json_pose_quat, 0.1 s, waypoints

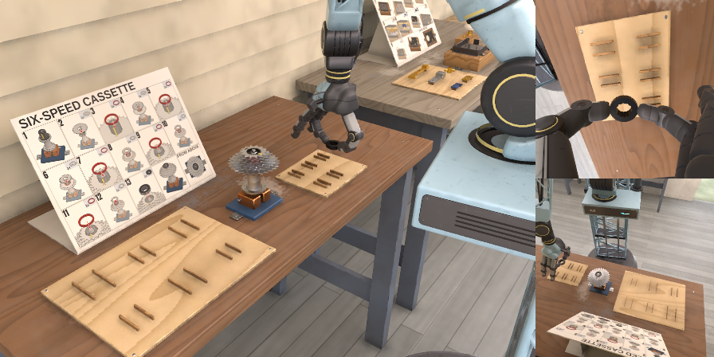R 486 -192 69, 0 0 -100, 94 -35 0, 36, tips 0 -32 158, 30 111 168, 0 28 160, -30 110 168. Camera 19 995 693, 42 -76 -50, -87 -49 0
{"arm": {"position": [0.486, -0.192, 0.069], "rotation": [0.002, -0.822, -0.569, -0.001], "gripper": 0.036, "thumb": [0.000, -0.032, 0.158], "index": [0.030, 0.111, 0.168], "middle": [0.000, 0.028, 0.160], "ring": [-0.030, 0.110, 0.168]}}

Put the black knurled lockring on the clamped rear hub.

{"arm": {"position": [0.493, -0.175, 0.090], "rotation": [0.006, -0.772, -0.635, 0.001], "gripper": 0.021, "thumb": [0.000, -0.030, 0.157], "middle": [0.000, 0.025, 0.159]}}
